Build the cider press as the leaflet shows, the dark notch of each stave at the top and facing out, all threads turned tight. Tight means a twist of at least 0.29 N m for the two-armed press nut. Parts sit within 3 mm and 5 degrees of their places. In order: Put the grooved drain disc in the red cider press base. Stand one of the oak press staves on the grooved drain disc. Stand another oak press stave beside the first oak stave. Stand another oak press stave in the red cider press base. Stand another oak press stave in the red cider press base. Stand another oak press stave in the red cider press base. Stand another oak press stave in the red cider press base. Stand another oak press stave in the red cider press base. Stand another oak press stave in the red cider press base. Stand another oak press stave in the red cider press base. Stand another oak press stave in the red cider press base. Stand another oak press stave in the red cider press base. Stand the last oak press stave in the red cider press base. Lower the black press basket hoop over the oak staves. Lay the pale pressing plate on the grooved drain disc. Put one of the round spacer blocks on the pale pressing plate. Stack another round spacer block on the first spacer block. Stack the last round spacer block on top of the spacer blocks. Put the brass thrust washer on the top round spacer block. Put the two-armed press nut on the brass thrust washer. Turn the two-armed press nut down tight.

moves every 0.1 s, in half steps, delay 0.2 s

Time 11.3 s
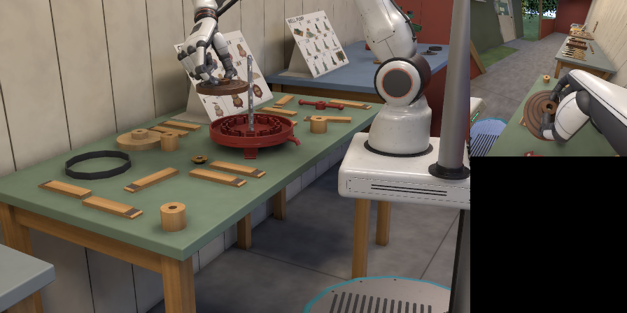C520 R489574603537589472445497417020t524538654i524595657m509564589r486560580l469560572e564493600

R540436605506510500500
R545446605504512499500
R550454608502516501500
R551472604498518499500
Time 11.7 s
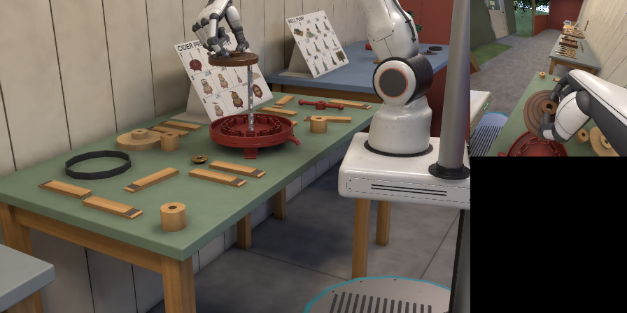C520 R497560625533590473438499421020t524538654i524595657m509564589r486560580l469560572e569492604

R546492592496516499500
R532516561496512499500
R518530532499506498500
R507524510t502507498r499501500
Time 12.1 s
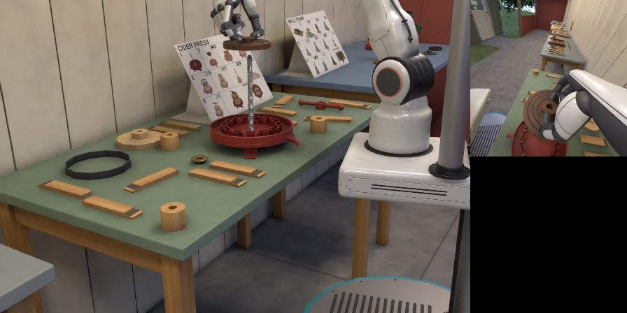C520 R506555643528590467430496429020t524538654i524595657m509564589r486560580l469560572e573493612

hold
hold
hold
hold
